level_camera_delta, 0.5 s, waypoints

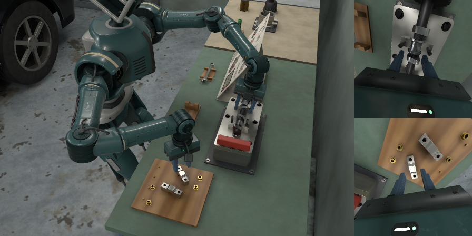R 15 906 777, 0 100 1, -90 0 -43, 40. L 263 861 1037, -11 99 8, 94 13 -32, 47. Base. Camera 1823, 0 66 75, 100 0 0

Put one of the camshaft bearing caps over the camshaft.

R500500500 L463421526499500499500 B500500500
